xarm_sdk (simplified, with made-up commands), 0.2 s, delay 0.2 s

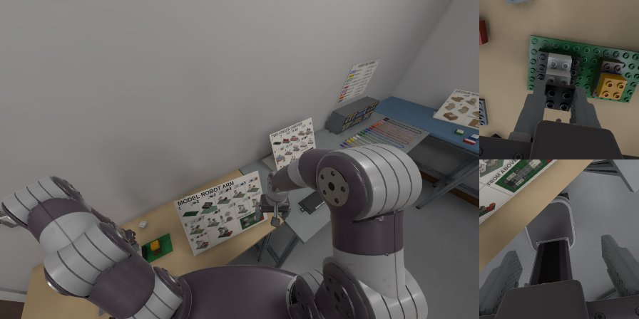R 325 -127 268, 0 0 -100, 0 -100 0, 94. L 263 473 97, 1 0 -100, 43 -90 1, 31. Base. Camera 23 1 873, 72 -1 -69, -1 -100 0
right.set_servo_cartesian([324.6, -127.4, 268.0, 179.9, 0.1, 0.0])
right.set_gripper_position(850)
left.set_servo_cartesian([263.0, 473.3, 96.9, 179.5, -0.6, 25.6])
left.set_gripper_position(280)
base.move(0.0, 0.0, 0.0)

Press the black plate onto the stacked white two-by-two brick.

right.set_servo_cartesian([325.3, -127.6, 267.7, 179.9, 0.1, 0.0])
left.set_servo_cartesian([262.1, 475.3, 88.2, 179.4, -0.6, 27.3])
left.set_gripper_position(204)
base.move(-0.1, 0.0, 0.0)
